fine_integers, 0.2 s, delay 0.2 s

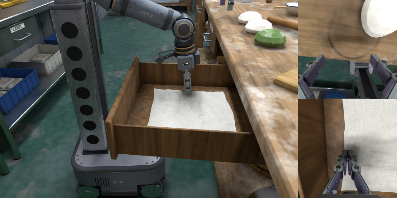R 303 -199 663, 15 3 -99, -12 -99 -4, 1. L 532 217 854, 0 0 -100, 0 -100 0, 106. Camera 164 -908 1079, 0 84 -54, 100 -1 -3
30327,-19891,66308,-30931,1934,-2252,129,53174,21722,85426,-31409,9,37,10599

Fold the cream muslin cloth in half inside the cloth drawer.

30057,-20824,67214,-27937,1964,-2192,0,53166,21663,85457,-31404,21,20,10600
